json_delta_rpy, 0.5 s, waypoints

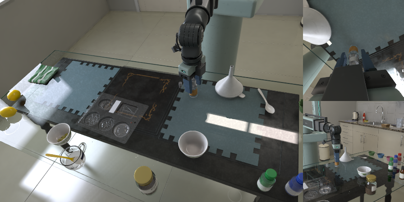R 631 146 56, 0 0 -100, 98 -19 0, 47. Camera 1136 413 628, -47 -48 -74, -55 82 -18

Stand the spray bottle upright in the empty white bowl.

{"arm": {"position": {"x": -0.1, "y": 0.0, "z": 0.3}, "rotation": {"roll": 0.0, "pitch": -0.1, "yaw": 0.0}, "grip": 0.31}}
